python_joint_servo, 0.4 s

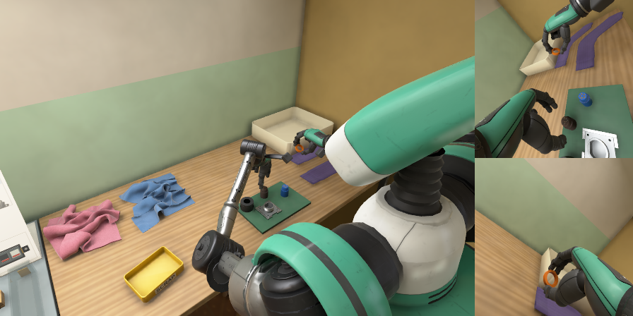R joints 80 77 -92 107 -1 -28 91, 617 -339 918, 56 2 -83, 83 3 56, 28, tips 15 26 124, 24 68 125, 6 68 125, -10 43 56, -22 42 51. L joints 60 5 -50 82 41 -74 4, 555 -104 894, 2 -1 -100, -65 76 -2, 54, tips 15 -12 124, 24 -81 126, 6 -81 125, -10 -40 66, -22 -39 59. Torso joints 233. Base. Camera -84 403 1530, 71 -44 -55, -54 -84 -2
right.servo_j([1.403, 1.344, -1.602, 1.869, -0.018, -0.491, 1.580])
right.gripper.move(0.028)
right.move_thumb(0.015, 0.026, 0.124)
right.move_index(0.024, 0.068, 0.125)
right.move_middle(0.006, 0.068, 0.125)
right.move_ring(-0.010, 0.043, 0.056)
right.move_little(-0.022, 0.042, 0.051)
left.servo_j([1.051, 0.096, -0.880, 1.432, 0.720, -1.290, 0.067])
left.gripper.move(0.054)
left.move_thumb(0.015, -0.012, 0.124)
left.move_index(0.024, -0.081, 0.126)
left.move_middle(0.006, -0.081, 0.125)
left.move_ring(-0.010, -0.040, 0.066)
left.move_little(-0.022, -0.039, 0.059)
torso.move(0.233)
base.move(0.000, 0.000, 0.000)

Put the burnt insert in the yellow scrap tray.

right.gripper.move(0.013)
right.move_thumb(0.016, 0.040, 0.120)
right.move_index(0.023, 0.061, 0.124)
right.move_middle(0.006, 0.063, 0.123)
left.servo_j([1.061, 0.069, -0.887, 1.396, 0.718, -1.286, 0.065])
left.gripper.move(0.053)
left.move_ring(-0.010, -0.040, 0.065)
left.move_little(-0.021, -0.039, 0.059)
